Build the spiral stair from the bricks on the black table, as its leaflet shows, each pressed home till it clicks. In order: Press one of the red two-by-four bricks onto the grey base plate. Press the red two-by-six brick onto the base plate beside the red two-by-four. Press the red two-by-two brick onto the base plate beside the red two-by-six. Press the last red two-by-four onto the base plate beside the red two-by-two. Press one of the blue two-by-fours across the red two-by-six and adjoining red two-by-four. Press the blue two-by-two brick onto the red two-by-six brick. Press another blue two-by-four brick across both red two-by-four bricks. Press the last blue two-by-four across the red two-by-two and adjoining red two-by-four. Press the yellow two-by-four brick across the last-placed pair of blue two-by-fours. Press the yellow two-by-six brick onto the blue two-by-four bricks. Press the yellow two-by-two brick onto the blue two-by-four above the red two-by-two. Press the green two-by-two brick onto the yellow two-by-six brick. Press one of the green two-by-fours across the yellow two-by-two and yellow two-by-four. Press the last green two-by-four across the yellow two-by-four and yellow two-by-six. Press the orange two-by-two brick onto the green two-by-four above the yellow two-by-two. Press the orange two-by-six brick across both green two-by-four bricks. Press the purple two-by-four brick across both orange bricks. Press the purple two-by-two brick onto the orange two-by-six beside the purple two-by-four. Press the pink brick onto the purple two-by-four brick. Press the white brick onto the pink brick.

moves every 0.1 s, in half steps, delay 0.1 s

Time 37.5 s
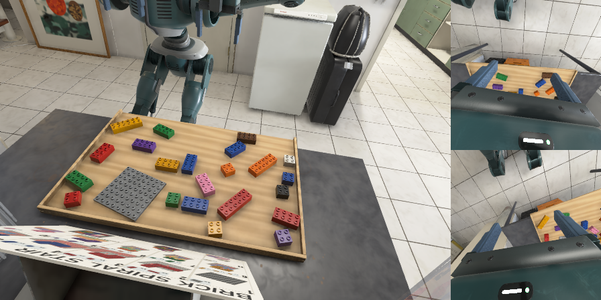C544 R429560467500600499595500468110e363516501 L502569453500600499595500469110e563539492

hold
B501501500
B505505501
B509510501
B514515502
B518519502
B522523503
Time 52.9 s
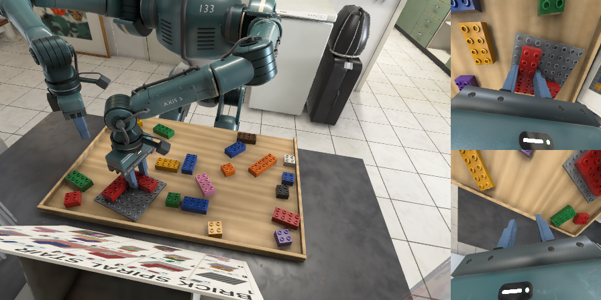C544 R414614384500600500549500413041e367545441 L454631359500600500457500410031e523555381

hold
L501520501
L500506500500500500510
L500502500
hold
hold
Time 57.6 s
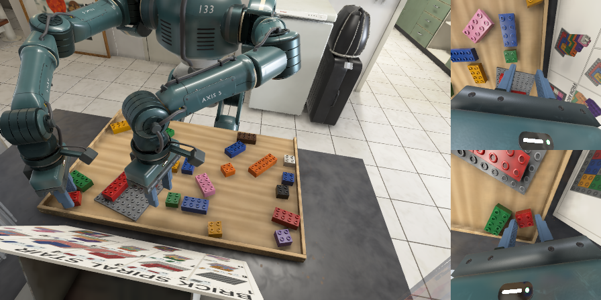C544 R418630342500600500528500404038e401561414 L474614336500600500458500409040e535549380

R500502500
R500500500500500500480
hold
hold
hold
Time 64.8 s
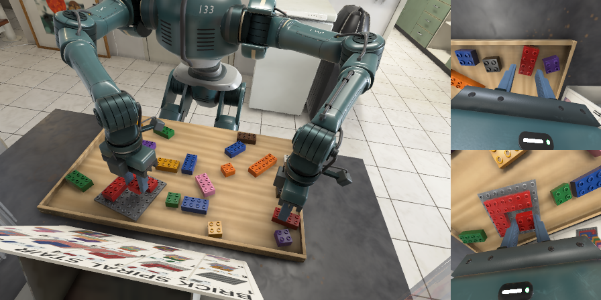C544 R457623347500600500590500457031e418557410 L547625335500600500462500408040e587552397

R506532500501502499500 L497536497
R501528501 L499528499500500500477
R499518501500500500500 L500516500
R500510500
R500506500
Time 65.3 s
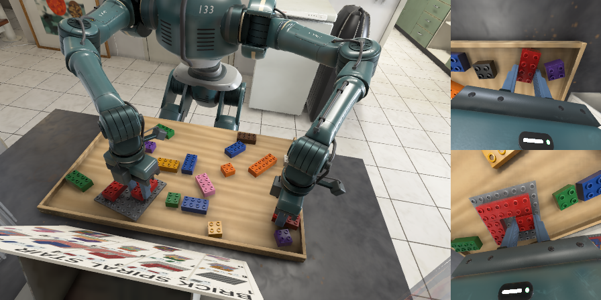C544 R458629347500600500590500457031e419561410 L547632335500600500462500408031e586555396

R500506500
R500510500
R499514501 L500502500
R500520503501500501500
R500524503
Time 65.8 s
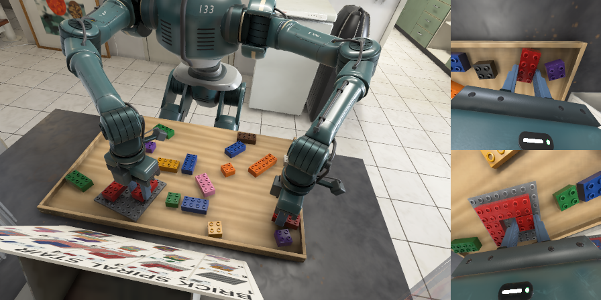C544 R458630347501600500590500457031e419562410 L547632335500600500462500408030e586555396

hold
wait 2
R499510501
R500504500500500500510
R500502500
hold
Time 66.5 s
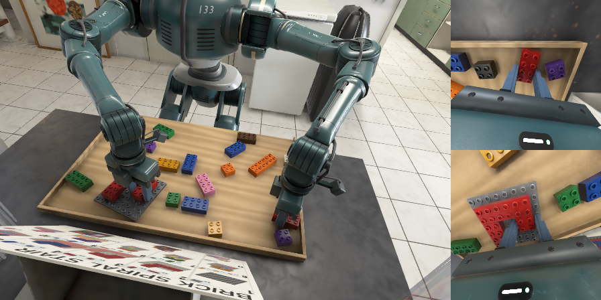C544 R458631347500600500590500457040e419562410 L547632335500600500462500408030e586555396

hold
R500494500 L500498500
R500476500 L500482500
R497460506 L494462500
R486460534500508500500 L467458502
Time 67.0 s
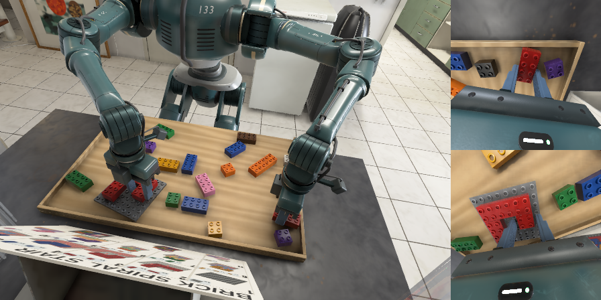C544 R458628347500600500590500457041e419561410 L547629335500600500461500408030e586555396

R473472564500516500500 L436464505e473480482
R462484589500520500500 L408478508e455476472
R457490603500524500500e400462539 L394488508500502500500
R455494611503526500500e408464544 L385492508500504500500
R455496611503526500500 L385492508
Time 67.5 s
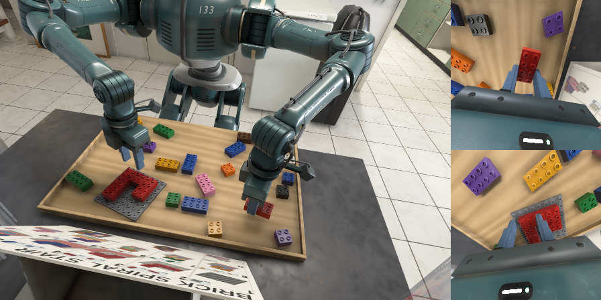C544 R450621368500600499582499442041e398551416 L525622337500600500461500408030e578549391

R455498611503526500500 L387494509
R455498611503526500500 L385492508499502501500
R455498611501526501500 L385492508
R457498609501526501500 L385492508500502500500e409498481
R460500601503524500500 L387494509500502500500e402496485
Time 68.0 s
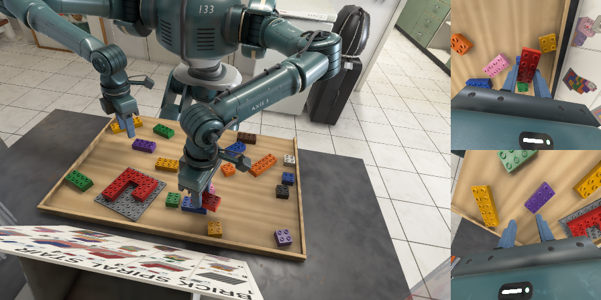C544 R438621398500600499565499424041e376545431 L493620339500600500459500409030e557549382

R464504588503520500500 L385492508
R474512567500516500500 L385492508499502501500
R483520545500510500500 L388494508
R492520523503506500500 L397496508500502500500
R496516507 L410500506e405514519
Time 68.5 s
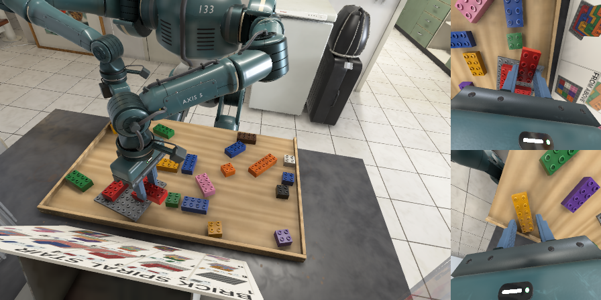C544 R431623416500600499554499416041e365546444 L462618342500600501458501409030e529551380

L431512505497502500500e425514519
L452518503
L477518500
L494514500
L500508500
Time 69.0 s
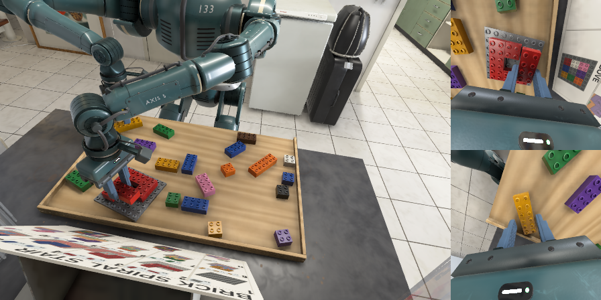C544 R430625417500600500553500415041e364547444 L449622343500600500456500410030e511556385

hold
hold
hold
L500512500
L499524501501498501500
L499530504
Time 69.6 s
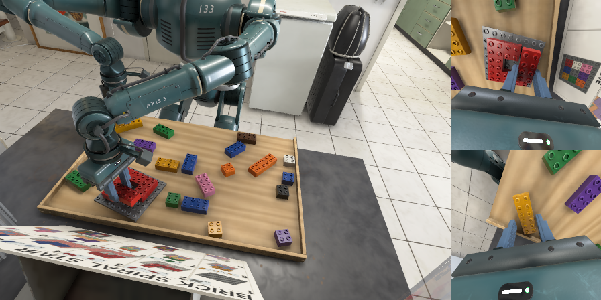C544 R430625417500600500553500415041e364547444 L449624343500600500457500410030e511557385

L499526504
L500518503
L500510500
L500506500
L500506500
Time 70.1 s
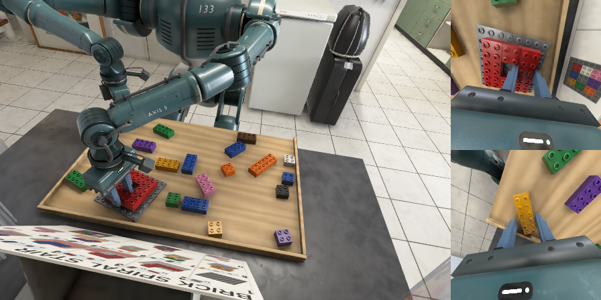C544 R430625416500600500553500415041e364547444 L448629344500600500457500410030e511560385

L500510500
L500518500
L501528501501500501500
L500538503503500503500
L501542504504500501500
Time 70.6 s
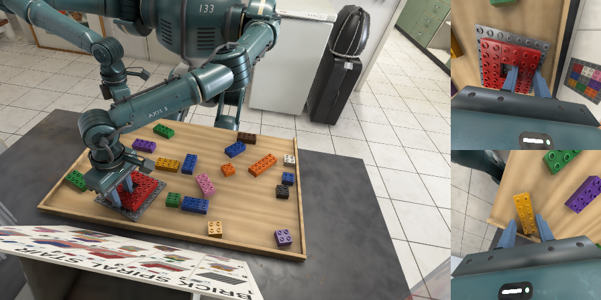C544 R430625417500600500553500415041e364547444 L448631344499600500457499410031e510561385

L501544504
hold
R500502497 L501542504
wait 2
L501522501501500499500
L500506500499500496510e499492501
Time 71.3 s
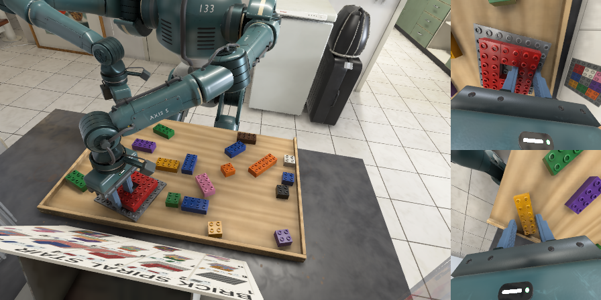C544 R431625417500600500553500415041e365547444 L448631344498600501457500409031e510562385

Re499494501 L500504500e496490501
hold
L500504503
L500498500
L500478500
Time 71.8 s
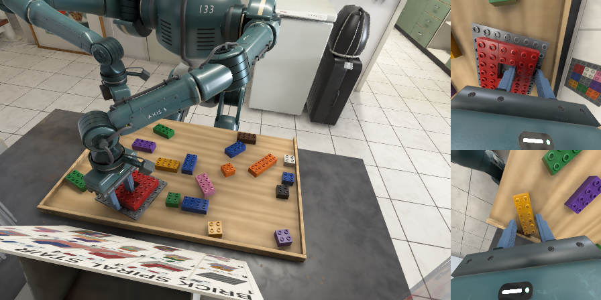C544 R431625417500600500553500415041e365547444 L448631344500600500457500409041e510561385

L506456500
L533456498500494500500
L565472497500488500500
L589482495500484500500e595468478
L600486495500482500500e599466485
